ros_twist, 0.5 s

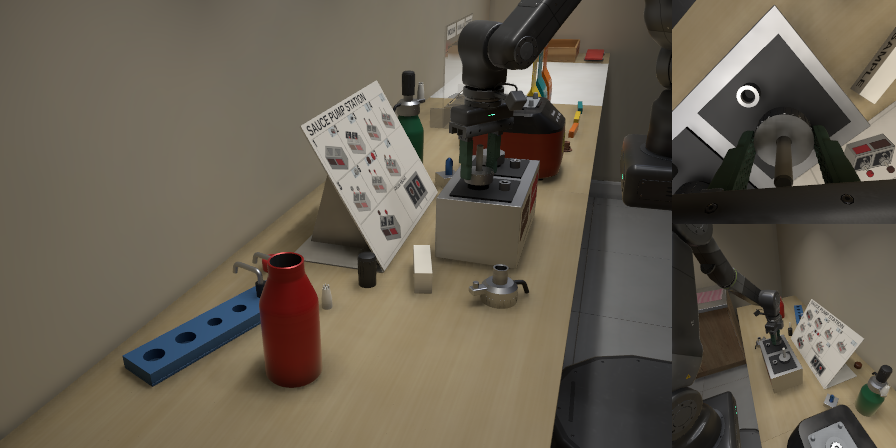R 430 311 163, 0 0 -100, 62 78 0, 51. Base. Camera 262 1423 540, 35 -85 -40, -93 -36 -4

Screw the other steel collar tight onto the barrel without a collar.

twist: {linear: {x: 0.001, y: -0.002, z: -0.001}, angular: {x: 0.00, y: 0.01, z: -2.02}}
gripper: {position: 0.041}
cmd_vel: {linear: {x: 0.000, y: 0.000}, angular: {z: 0.000}}
